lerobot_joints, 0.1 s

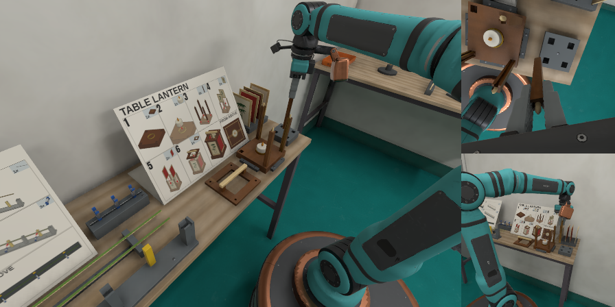R joints 18 -14 109 0 86 127, 487 -143 1005, 0 -1 -100, 57 -82 0, 14. Base. Camera 82 524 1372, 54 -53 -66, -66 -75 6
{"j1.pos": 18.4, "j2.pos": -14.2, "j3.pos": 108.7, "j4.pos": -0.4, "j5.pos": 85.5, "j6.pos": 126.7, "grip.pos": 12, "forward.pos": 0.0, "left.pos": 0.0, "turn_left.pos": 0.0}

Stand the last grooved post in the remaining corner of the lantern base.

{"j1.pos": 10.2, "j2.pos": -15.9, "j3.pos": 108.3, "j4.pos": 0.0, "j5.pos": 87.3, "j6.pos": 110.8, "grip.pos": 0, "forward.pos": 0.0, "left.pos": 0.0, "turn_left.pos": 0.0}
